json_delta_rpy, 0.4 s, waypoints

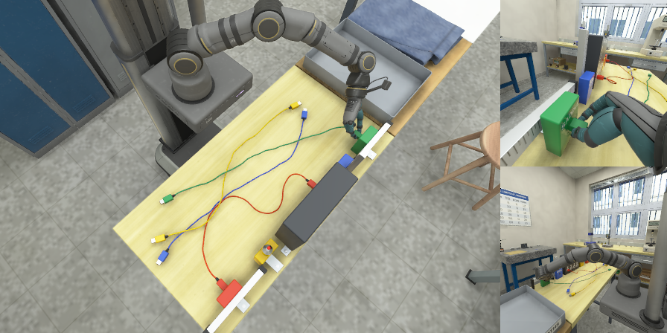R 584 237 870, 61 -2 -79, -3 -100 0, 4, tips 13 28 104, 13 52 105, 5 38 53. Base. Camera 622 -342 1695, -24 29 -93, 73 68 2

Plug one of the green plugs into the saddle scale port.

{"arm": {"position": {"x": -3.8, "y": -1.1, "z": 0.3}, "rotation": {"roll": -0.1, "pitch": 0.0, "yaw": 0.0}, "grip": 0.08, "thumb": {"thumb_x": 0.4, "thumb_y": -2.1, "thumb_z": 0.4}, "index": {"index_x": -0.4, "index_y": 2.5, "index_z": 0.2}, "middle": {"middle_x": 0.0, "middle_y": 0.1, "middle_z": 0.0}}, "base": {"forward": -0.1, "left": -0.1, "turn_left": 0.0}}
